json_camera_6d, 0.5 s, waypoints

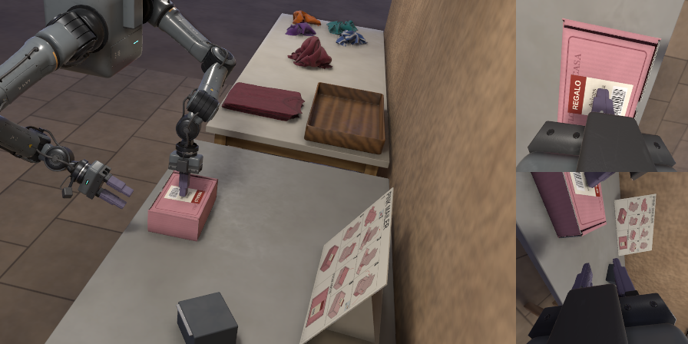R -379 73 1486, 84 53 14, 52 -69 -50, 40. L -233 61 1638, -12 94 32, -98 -16 11, 0. Base. Camera 1013, 12 -85 -51
{"right": {"position": [-0.379, 0.073, 1.486], "rotation": [0.169, -0.489, 0.856, 0.520, -0.693, -0.499], "gripper": 0.040}, "left": {"position": [-0.233, 0.061, 1.638], "rotation": [-0.151, 0.296, -0.943, -0.981, -0.162, 0.106], "gripper": 0.000}, "base": [0.000, 0.000, 0.000]}

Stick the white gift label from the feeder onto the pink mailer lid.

{"right": {"position": [-0.379, 0.073, 1.486], "rotation": [0.169, -0.489, 0.856, 0.520, -0.693, -0.499], "gripper": 0.040}, "left": {"position": [-0.254, 0.060, 1.642], "rotation": [-0.150, 0.295, -0.944, -0.981, -0.161, 0.106], "gripper": 0.000}, "base": [0.000, 0.000, 0.000]}
